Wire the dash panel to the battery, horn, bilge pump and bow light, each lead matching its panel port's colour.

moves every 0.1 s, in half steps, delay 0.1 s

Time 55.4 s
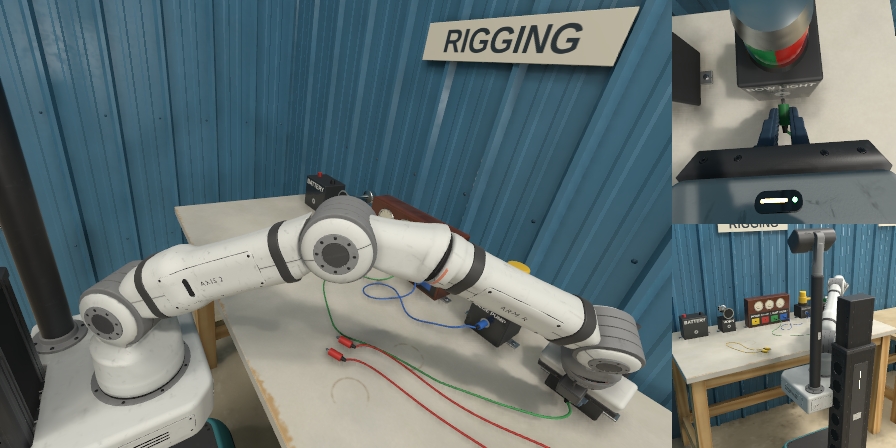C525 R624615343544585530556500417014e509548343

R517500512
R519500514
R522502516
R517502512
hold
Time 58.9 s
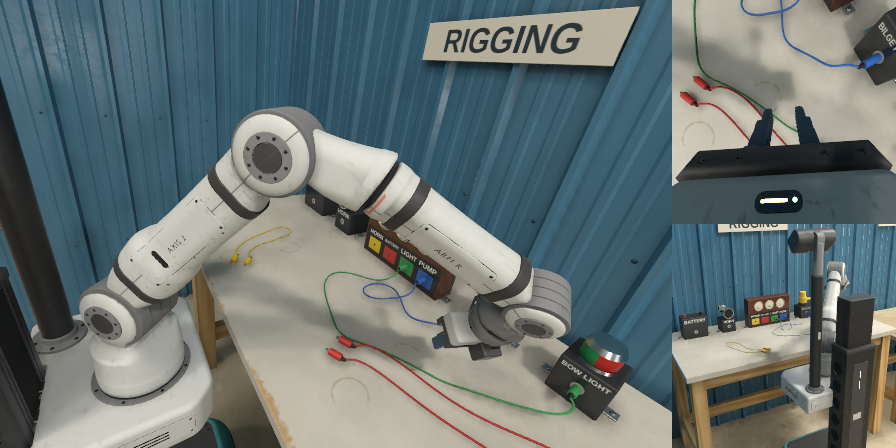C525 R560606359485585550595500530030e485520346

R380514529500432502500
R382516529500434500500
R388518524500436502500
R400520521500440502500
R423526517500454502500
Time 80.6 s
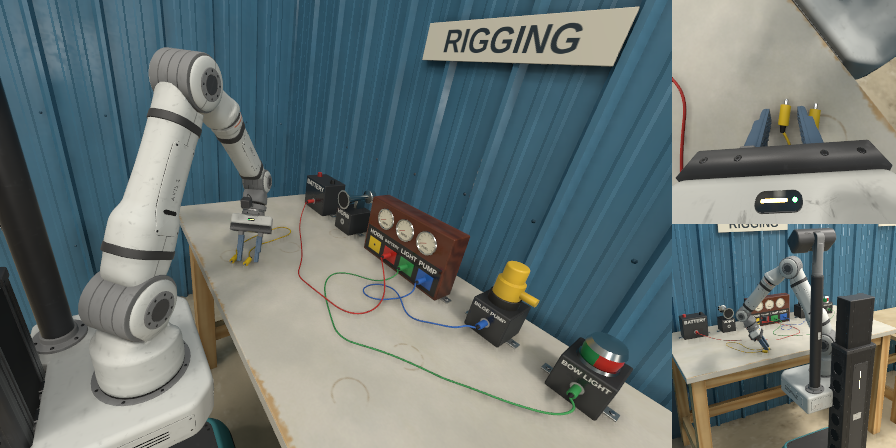C525 R454623435503585447400500495035e435509401

hold
R500498500500500500465
hold
hold
hold
hold
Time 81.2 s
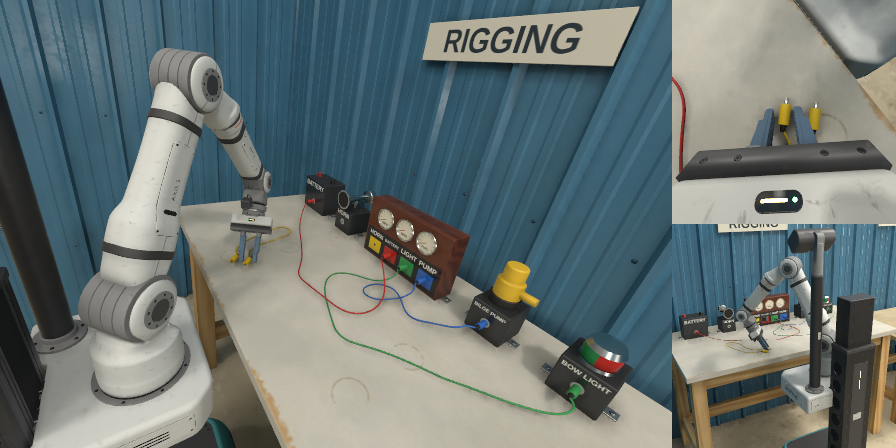C525 R454623435503585447400500495017e435509402

hold
hold
hold
R504478502500490500500
R509456507500478500500
R524446524500460500500
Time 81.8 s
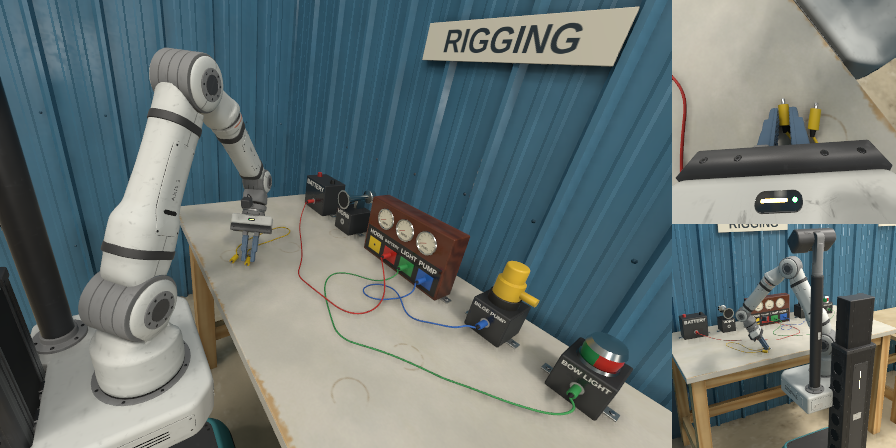C525 R454622435504585447400500492013e434508401

R544450544500446500500
R560460563500438500500
R565472570500434498500
R567482574500432498500
R567488576500432498500
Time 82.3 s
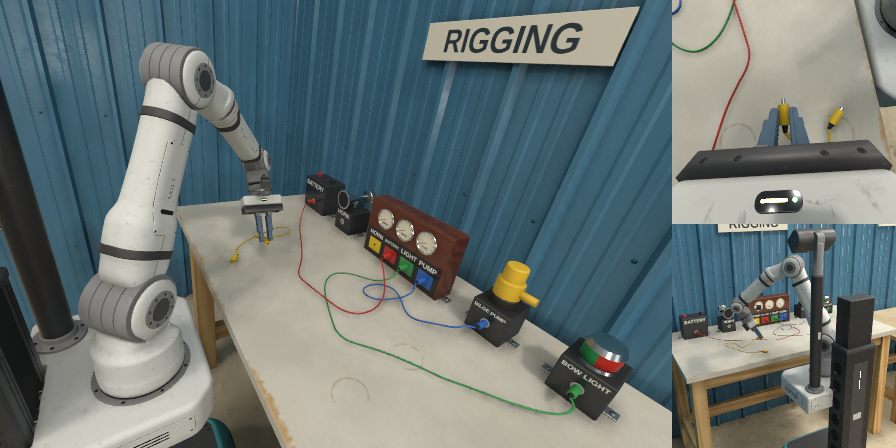C525 R468610449531585457419500442013e433508400

R570492578502432500500
R568496580502432500500
R568498580502432500500
R566502580502432500500
R566504580502432500500
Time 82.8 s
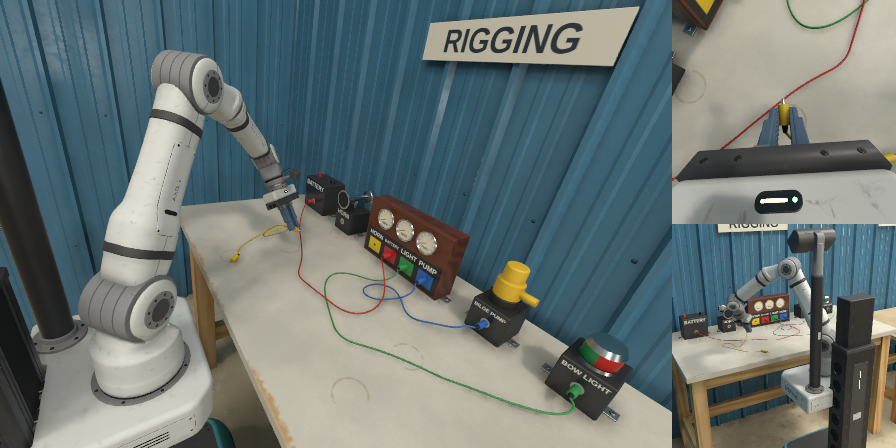C525 R486608470550585482467499405013e436510404

R564504580502432498500
R564508578502432500500
R563514576502432500500
R561518573502434500500
R554522565502440500500
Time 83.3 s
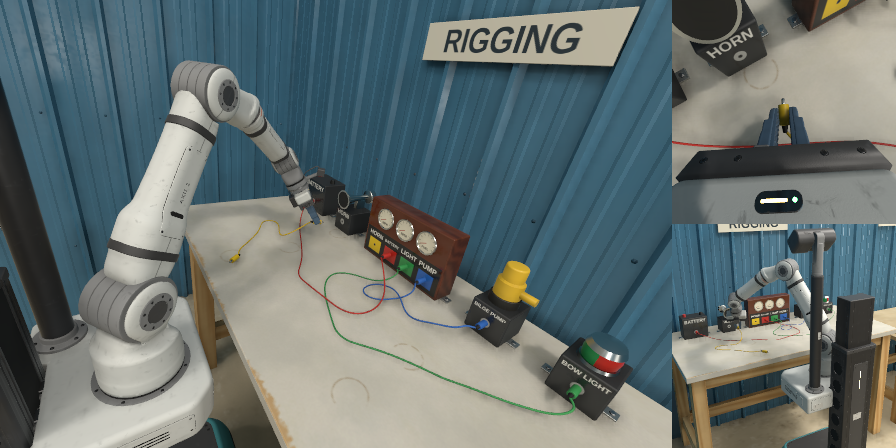C525 R501610488551585511522499403013e442513407

R543524548502454500500
R531522531502468500500
R518514516502484500500
hold
R500500500500500500500
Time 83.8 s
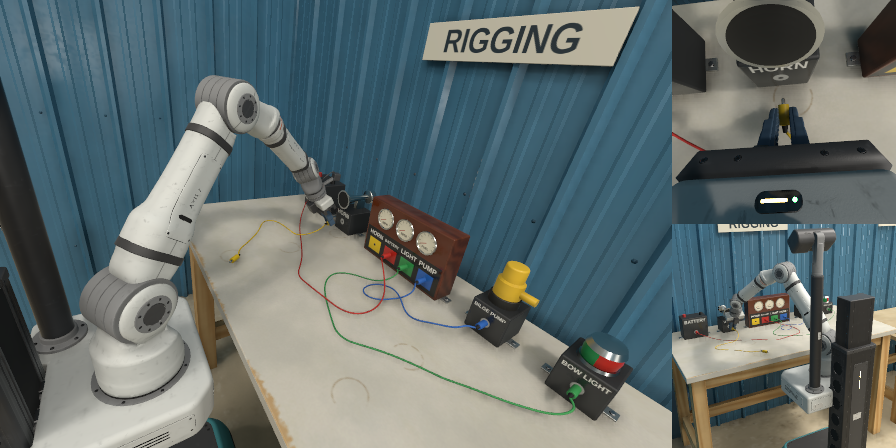C525 R511615499544585530556500417013e450517411

hold
R502500500
R511502507
R519500514
R524500518
R521498514
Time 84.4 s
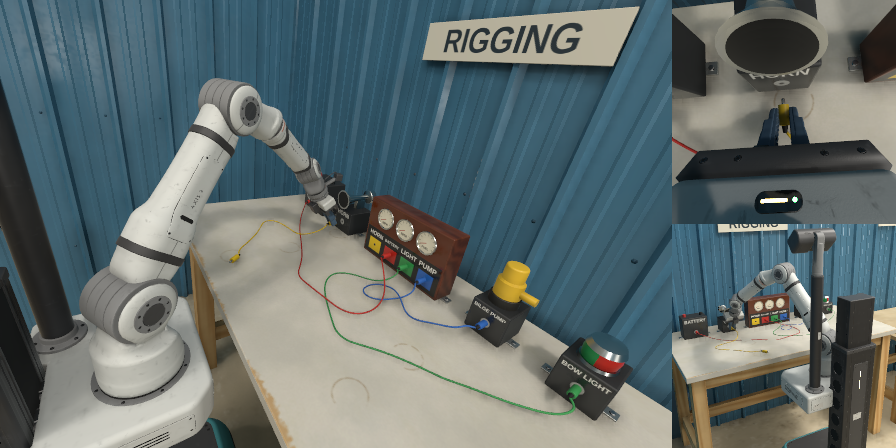C525 R514615501544585529556500417013e452520413

R517500512
R515500513
R515500513
R517498512
R521502514
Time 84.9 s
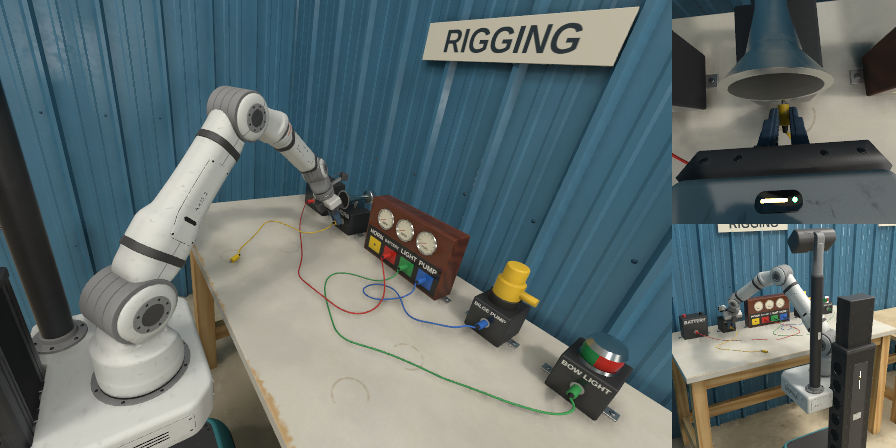C525 R518615504544585529556500417013e454522415

R522502516
R517502512
hold
hold
R507502505502500500500
R500500500
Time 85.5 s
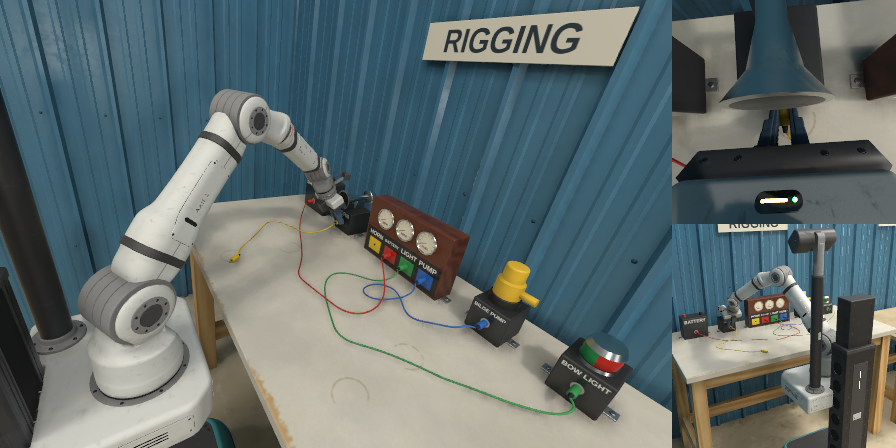C525 R519615505543586528556499417013e455523416

R498500498500500500500
hold
hold
R498500498500500500517
hold
hold
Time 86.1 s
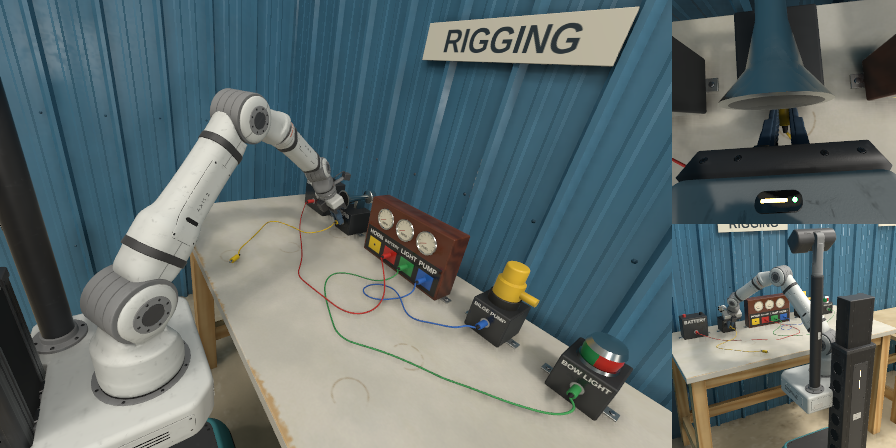C525 R519615505543586529556500417013e454522415

hold
hold
hold
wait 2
R489480493500494500510
R477458486500484500500
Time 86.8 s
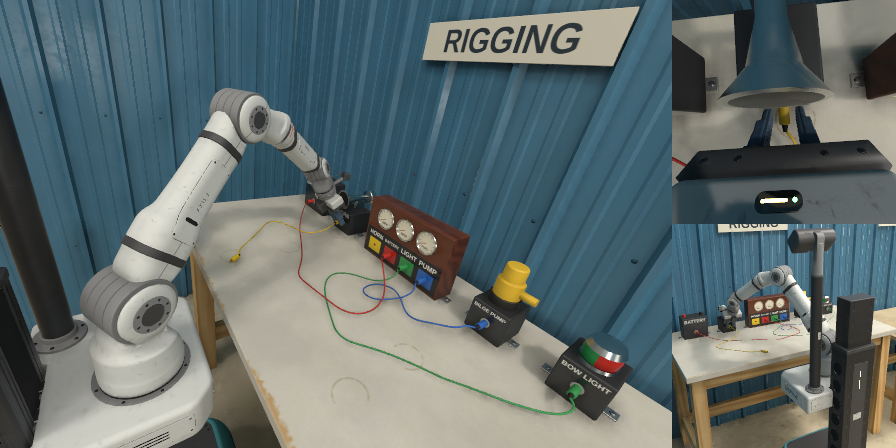C525 R519615504543586529556500417030e454521414

R466446481500464500500
R462452479500446500500
R457460474500438500500
R453464470500436500500
R449470467500432500500
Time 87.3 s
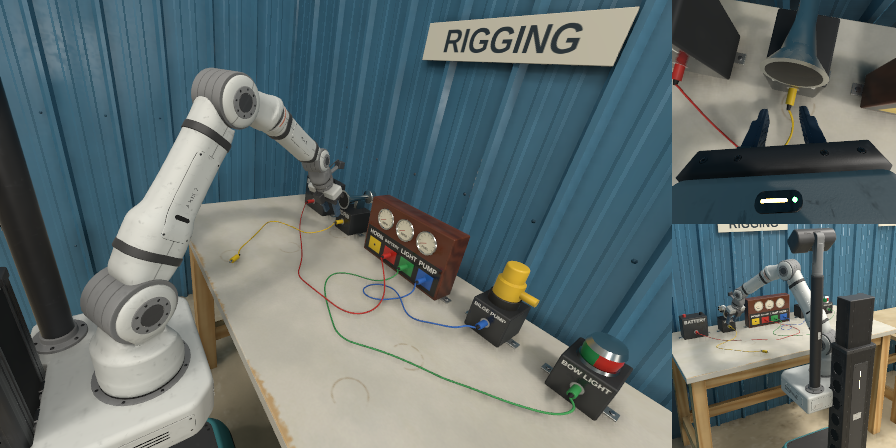C525 R509603499528586543585500447040e449511401

R444478463500430500500
R442484459500430500500
R442488457500430500500
R442494455500430502500
R441496453500430502500
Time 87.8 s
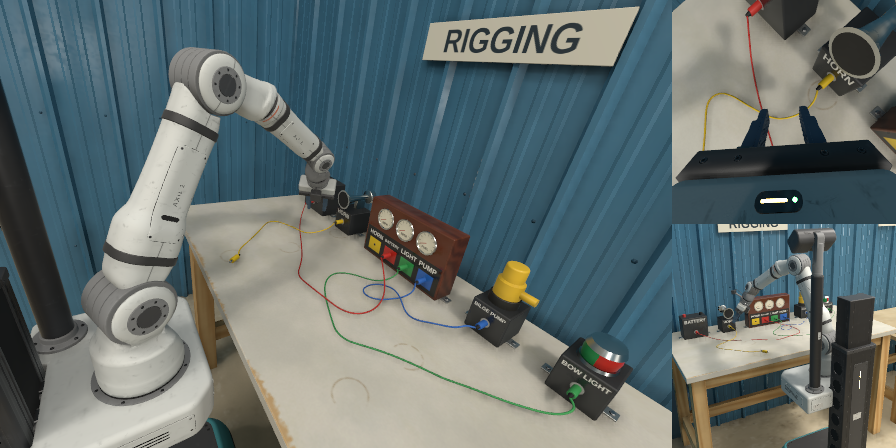C525 R494598489497586551600500506040e447506391

R441500453500430500500
R441502451500430500500
R443506449500430500500
R445508449500430500500
R445508447500430500500
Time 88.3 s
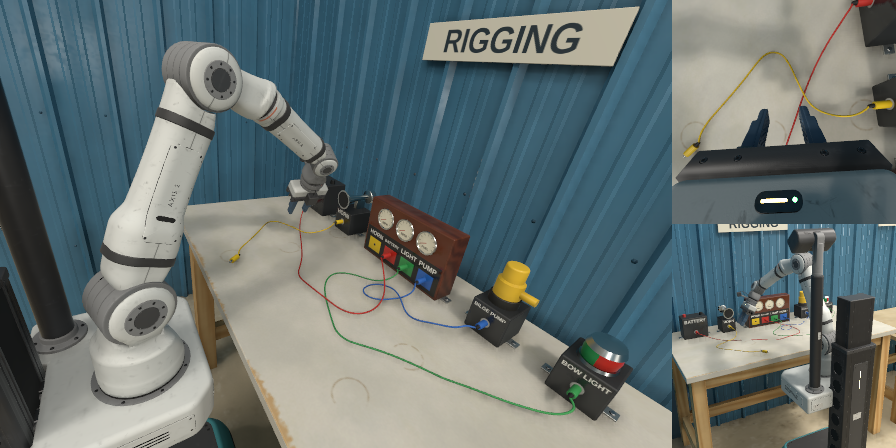C525 R479599476467586540577500564040e447506388

R445510447500432502500
R449512447500432500500
R449512447500432500500
R449512445500430500500
R451512444500430500500
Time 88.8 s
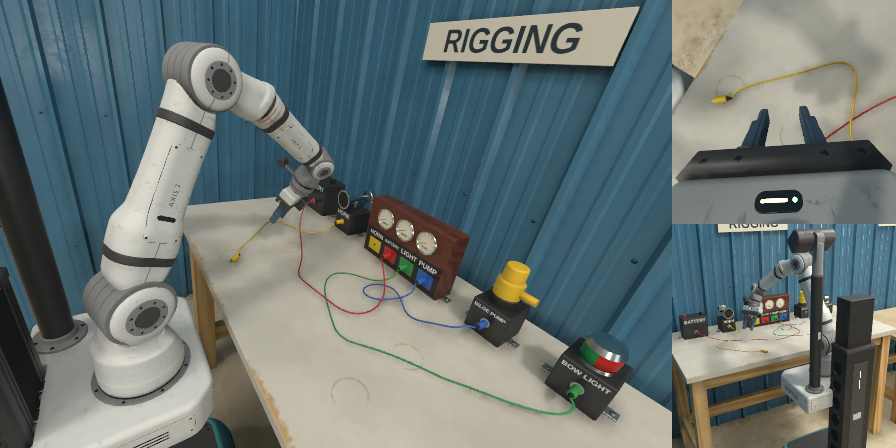C525 R464601462450585513525499597040e446506389

R453516446498432500500
R455518446498432500500
R457520448500432500500
R459520448500432502500
R461526451498434502500
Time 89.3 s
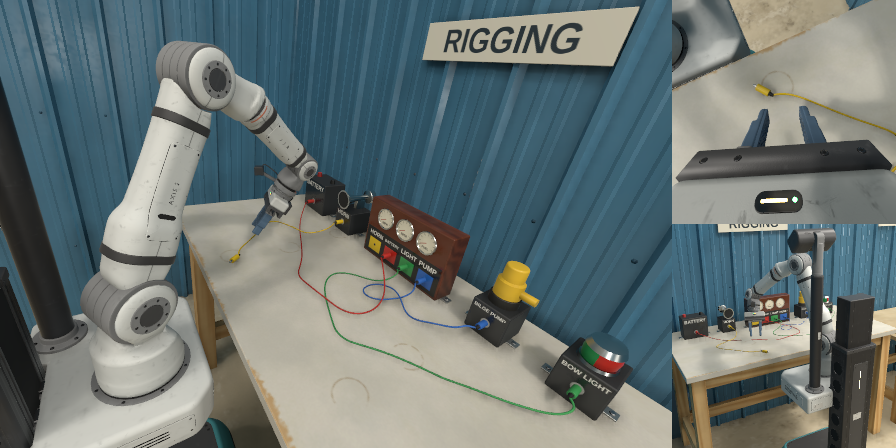C525 R452606448452585481463500593040e442506392

R466530457498440500500
R475530468500452500500
R486526477500466500500
R495518488500482500500
hold
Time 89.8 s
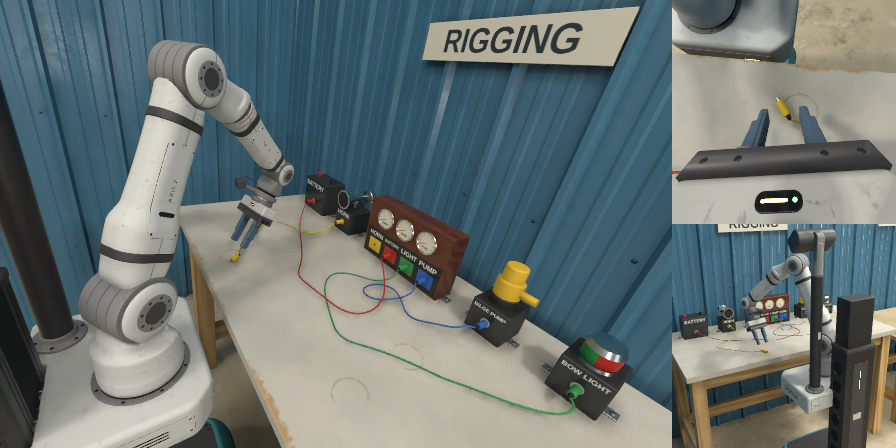C525 R445613439463585462428500569040e438506395

hold
R500500502500500500500
R498502500
R495518494
R491536489500502500500
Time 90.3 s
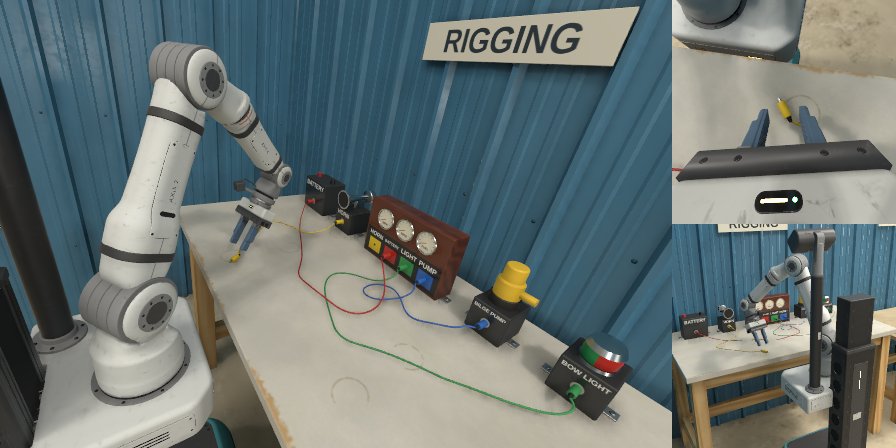C525 R445614439465585461425500567040e438507396

R491540489
R493532493
R498522496
R500514498
R500508500
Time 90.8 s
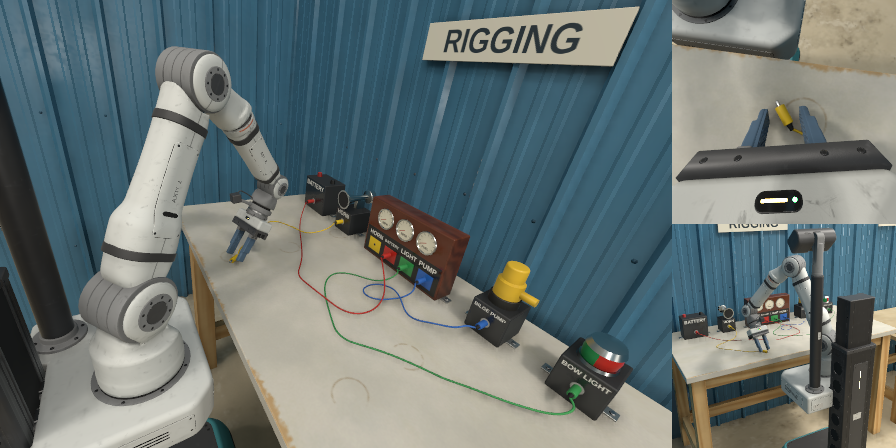C525 R443622437464585461426500567040e439508398

hold
R500500500
R500498500500500500460
hold
R500500500
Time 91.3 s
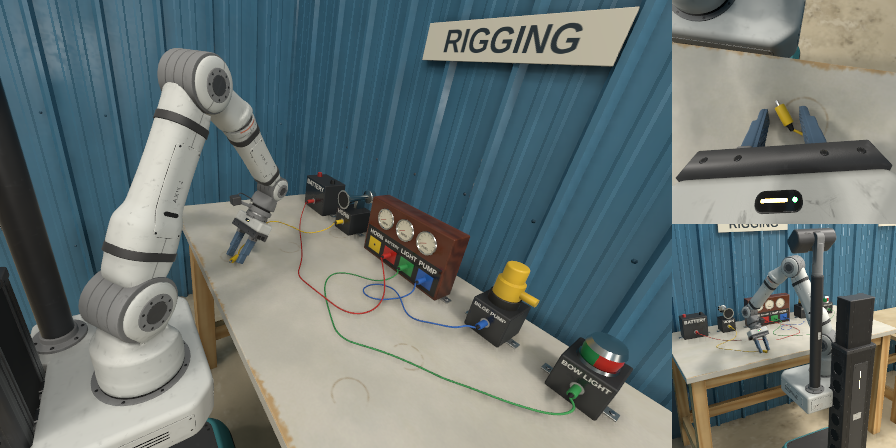C525 R443623437464585461426500567039e439508399

hold
hold
hold
hold
hold
R500480500500510500500
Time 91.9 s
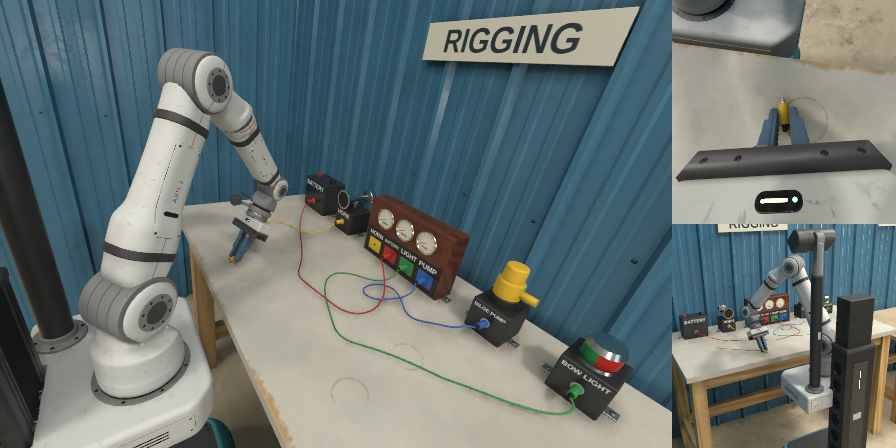C525 R443623437464585461426500567014e439508399

R500460502500524500500
R507444505500542500500
R517440510500556500500
R531444513500564500500
R542450516500566500500
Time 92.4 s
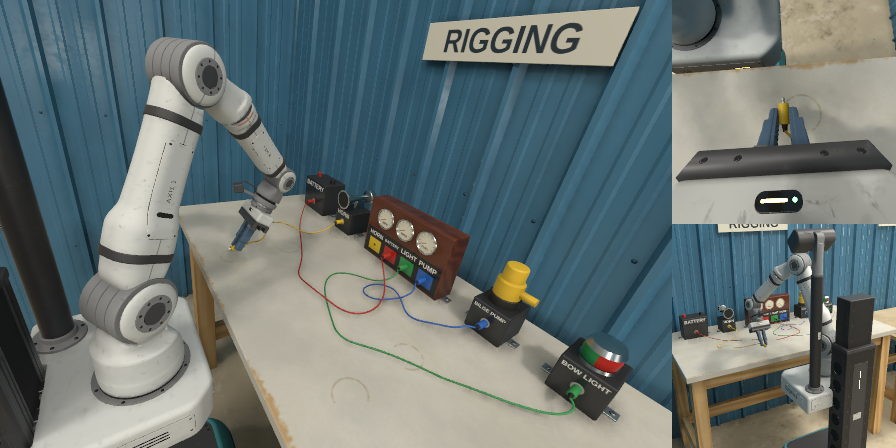C525 R446611438454585475453500588014e439504387

R554460519500566500500
R562468520500566500500
R566478520500568500500
R568484520500568500500
R570490520500566500500
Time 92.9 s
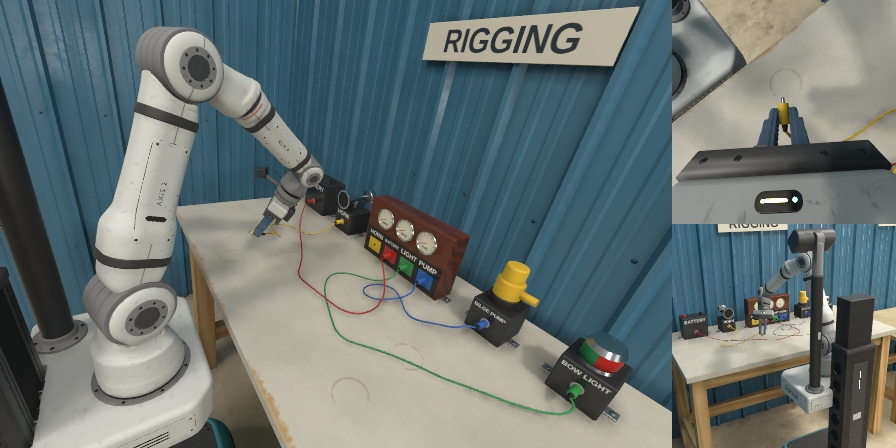C525 R461603443447585507513500599014e442502379

R572492519500566500500
R572496519500568500500
R574498519500568500500
R574500519500566498500
R576502519500566498500
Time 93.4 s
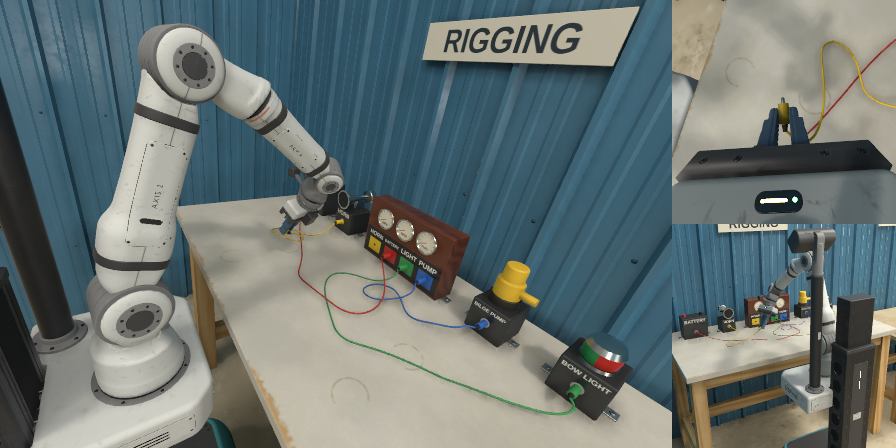C525 R478601447458585533563501577014e444502376

R576504517500568500500
R578506517500568500500
R578508517500568498500
R578508517500568498500
R578510515500566500500
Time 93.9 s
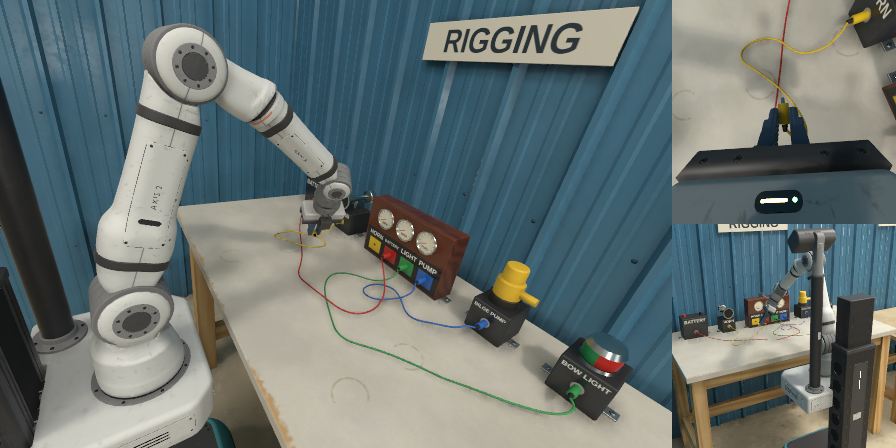C525 R499603452486585551596500526014e446502375

R576512517500566500500
R574514517500568500500
R572516515500568498500
R570520516500564498500
R564522516500560500500
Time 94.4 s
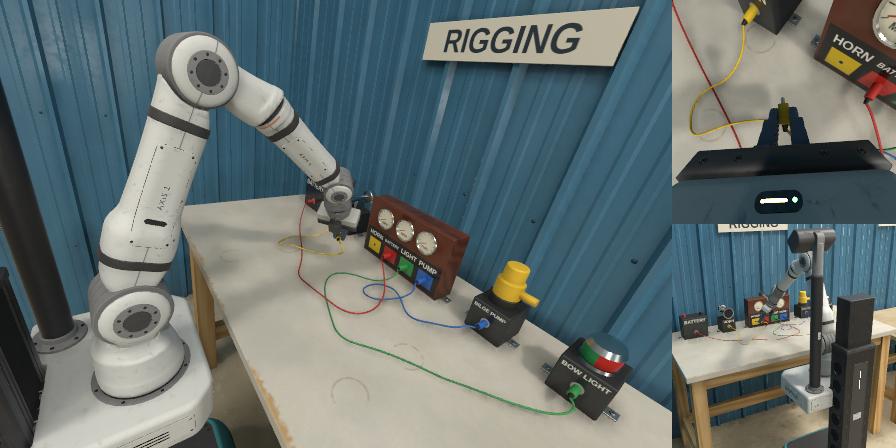C525 R521607456521585549592500460014e450504380

R556522515500556500500
R547522514500550500500
R541522514500546500500
R533524513500538500500
R525520510500530498500
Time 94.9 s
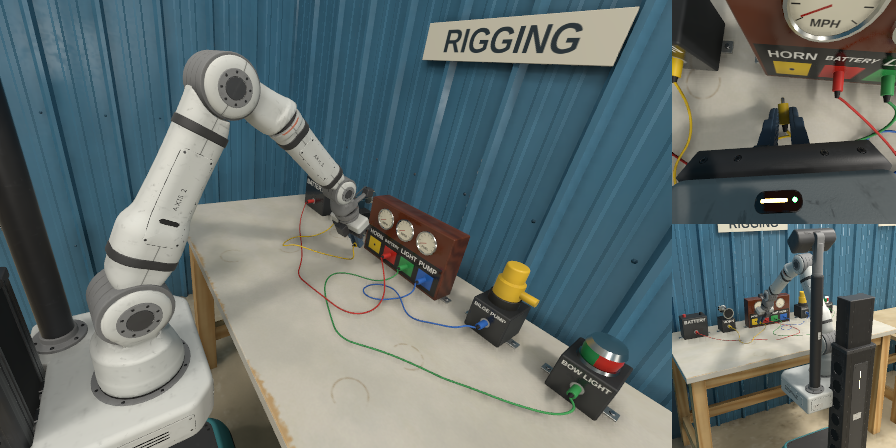C525 R534613460540585534564500424014e456509389

R514512505
R506502501500506500500
hold
hold
hold
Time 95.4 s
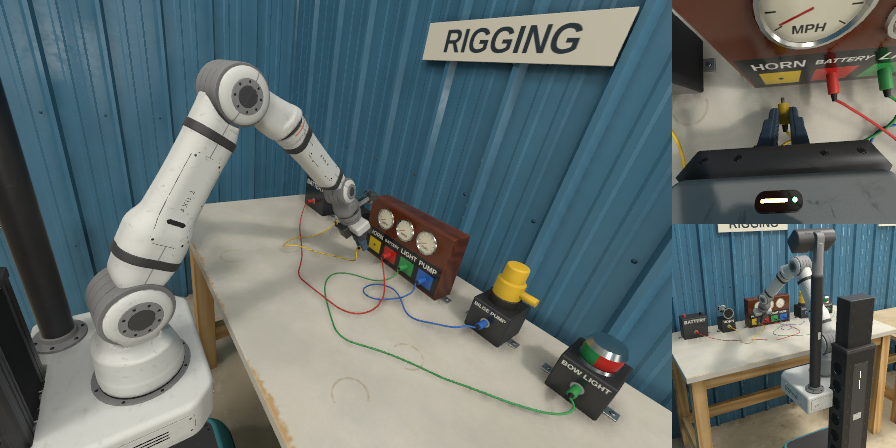C525 R537615461544585530556500417014e458510391

R500500500
R509500507
R519502514
R524502516
R521500514
R517498512
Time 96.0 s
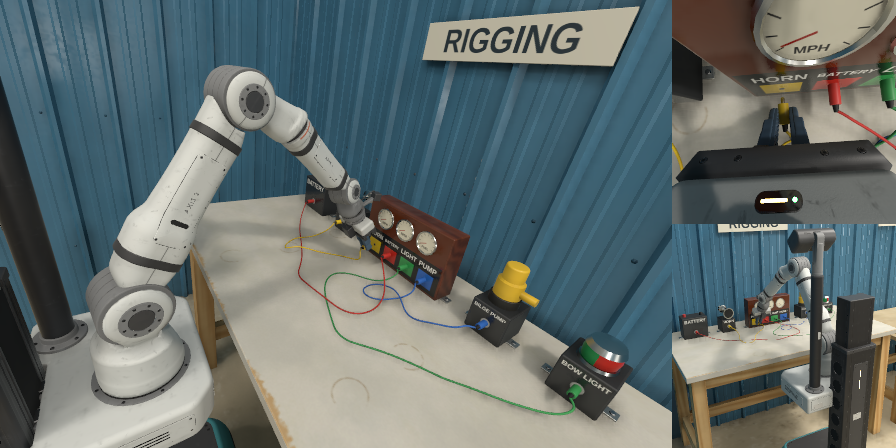C525 R541615464544585530556500417014e461513394

R515500513
R517500512
R519498512
R522502516
R521502514
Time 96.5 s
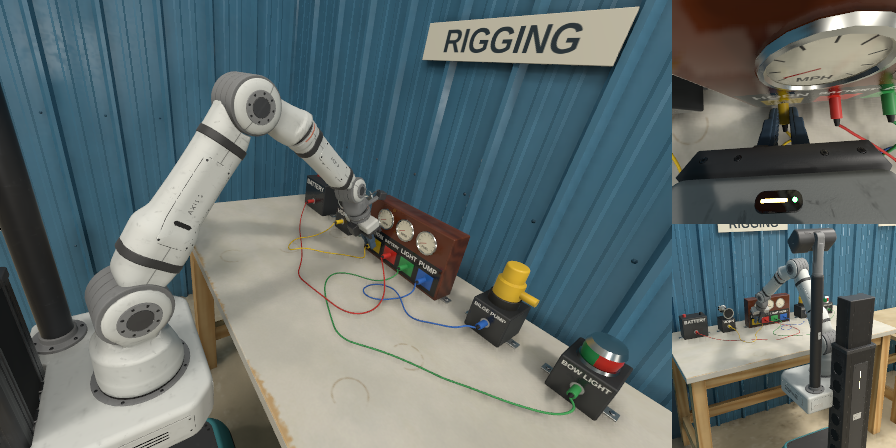C525 R545615466543586529556500417014e463514396

R517502512
hold
hold
R507502505502500498500
R500500500502500500500
R498500498
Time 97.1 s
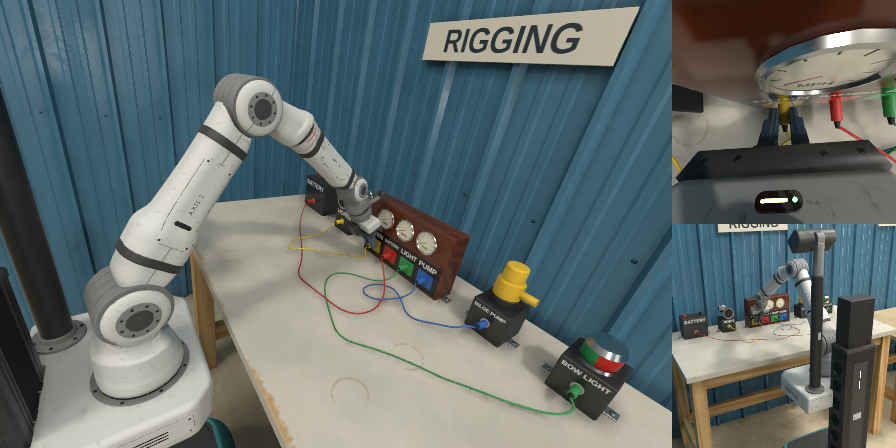C525 R545615466542586528556500417014e463515396

R498500498500500500500
hold
hold
R498500498500500502516
hold
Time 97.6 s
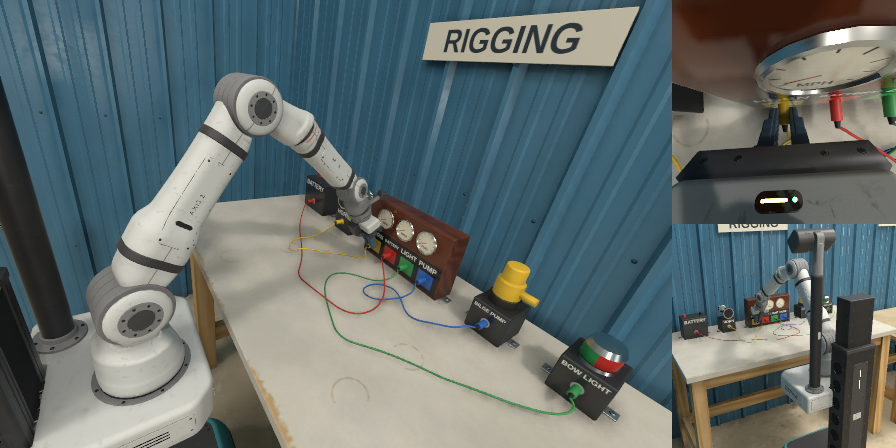C525 R545615466542586529556500417014e463514396

hold
hold
hold
hold
hold
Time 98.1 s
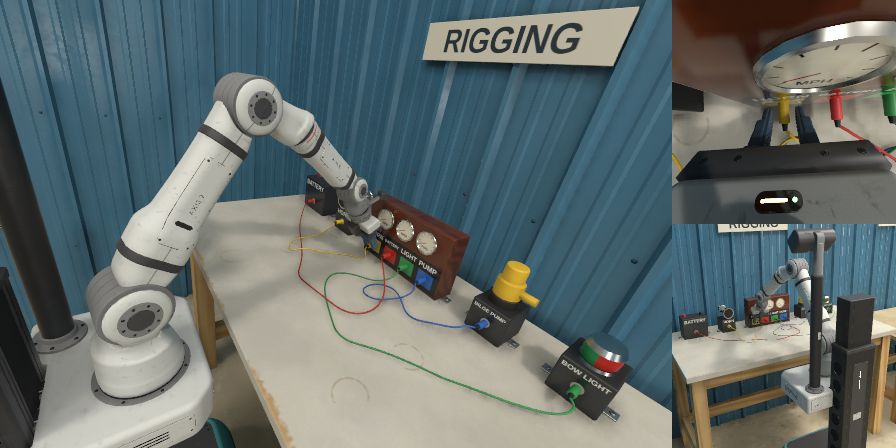C525 R544615466542586529556500417030e463514396

hold
R489480493
R476458484
R459438472
R448432463
R440430457
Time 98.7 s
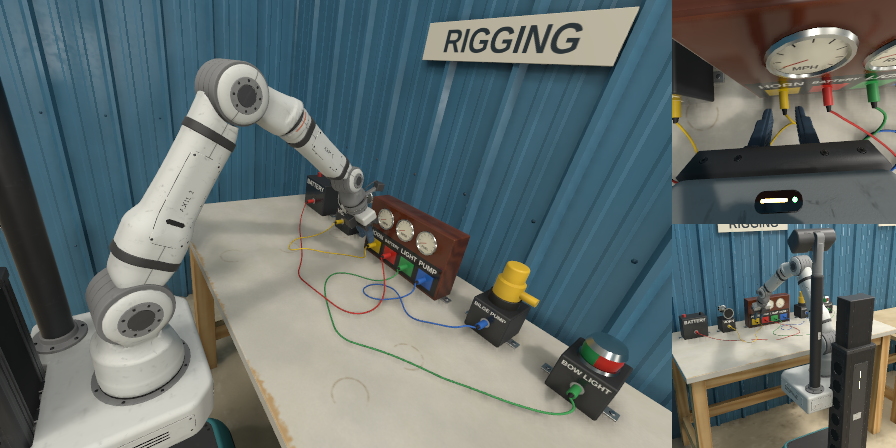C525 R538606462542586529556500417030e457510391

R433434454
R431440454
R435446454
R446458461
R461472471
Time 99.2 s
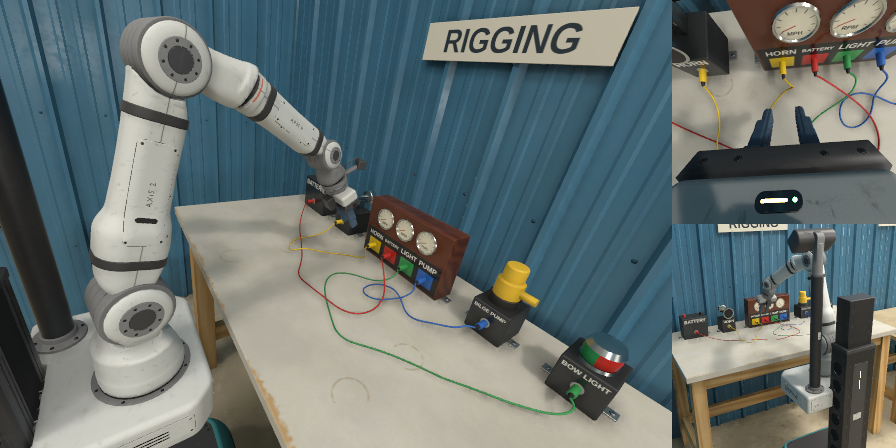C525 R521590450542586529556501417030e440501375

R481486486
hold
R500500500
hold
hold
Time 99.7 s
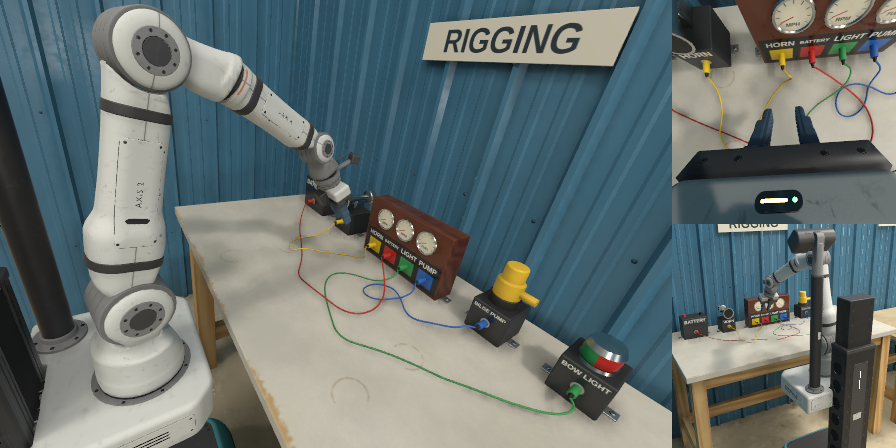C525 R517587447542586529556500417030e434499369

hold
hold
hold
hold
hold
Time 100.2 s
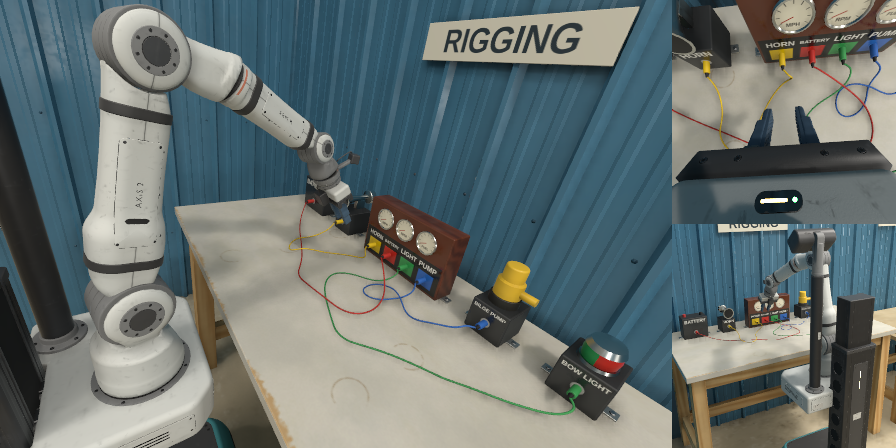C525 R517587447542586529556500417030e434499369

hold
hold
hold
hold
hold
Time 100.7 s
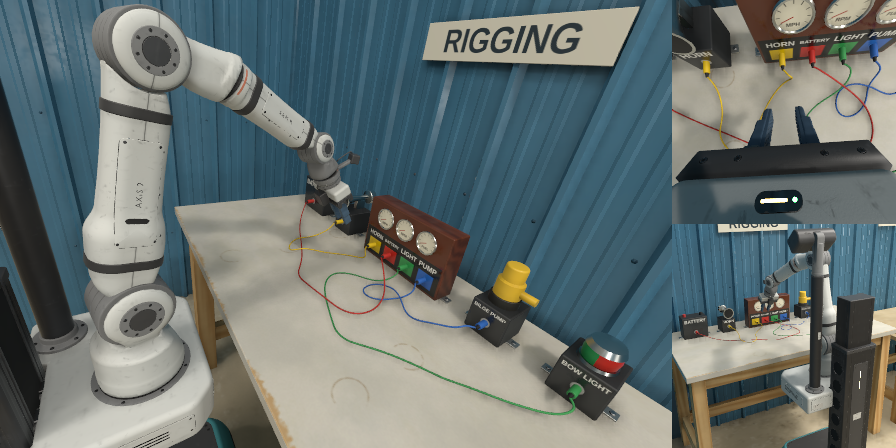C525 R518587447542586529556500417030e434499369

done
